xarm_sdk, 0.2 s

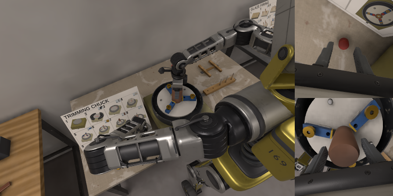R 397 87 223, 0 0 -100, 83 -55 0, 75. L 298 356 45, 0 0 -100, 27 -96 0, 46. Base. Camera -45 385 895, 57 -16 -80, -42 -90 -12
right.set_servo_cartesian([397.1, 86.6, 222.8, -180.0, -0.1, 56.4])
right.set_gripper_position(576)
left.set_servo_cartesian([298.4, 355.8, 44.9, 180.0, -0.2, 15.4])
left.set_gripper_position(353)
base.move(0.0, 0.0, 0.0)

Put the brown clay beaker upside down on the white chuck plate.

right.set_servo_cartesian([397.0, 86.5, 222.8, -180.0, -0.1, 56.4])
right.set_gripper_position(625)
left.set_servo_cartesian([298.4, 355.8, 45.0, 179.9, -0.2, 15.4])
base.move(0.2, 0.0, 0.0)
